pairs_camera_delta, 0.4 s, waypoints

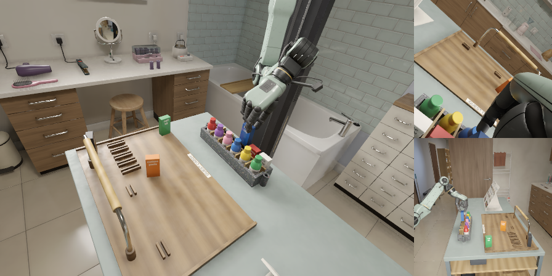R 154 -37 692, -17 73 66, -81 28 -52, 7, tips 20 38 148, 21 74 150, 8 54 76, -14 52 68. Base. Camera 527, 12 -79 -61

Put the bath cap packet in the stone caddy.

position x=-5 y=-1 z=+9 rotation rx=-6.9 ry=+2.0 rz=-3.2 grip=-7 thumb thumb_x=+1 thumb_y=+9 thumb_z=-3 index index_x=+1 index_y=-9 index_z=-2 middle middle_x=+0 middle_y=+0 middle_z=+0 ring ring_x=+0 ring_y=+0 ring_z=+0 | base forward=+0 left=+0 turn_left=+0.0
